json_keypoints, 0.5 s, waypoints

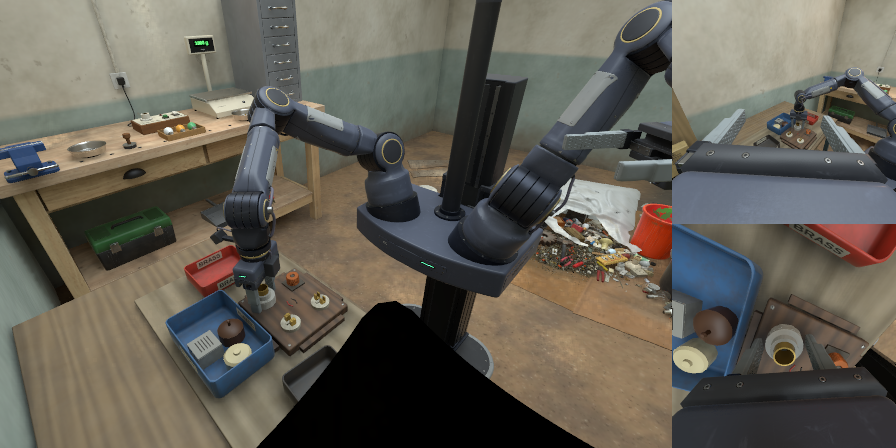R 549 -133 53, 0 0 -100, -88 -48 0, 61. L 304 326 433, 63 -77 -7, -78 -63 -7, 110. Base. Camera 816 380 591, -59 -60 -54, -71 71 -2
{"right": {"points": [549.2, -133.2, 172.9, 584.1, -113.6, 52.8, 513.3, -152.5, 53.0]}, "left": {"points": [228.1, 419.1, 441.5, 253.5, 285.6, 428.6, 354.3, 367.3, 437.6]}, "base": [0.0, 0.0, 0.000]}

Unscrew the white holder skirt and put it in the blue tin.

{"right": {"points": [548.5, -132.9, 173.0, 574.7, -117.6, 53.0, 522.8, -148.6, 52.9]}, "left": {"points": [227.9, 419.2, 441.5, 253.4, 285.8, 428.6, 354.1, 367.5, 437.7]}, "base": [0.3, 0.4, 0.000]}
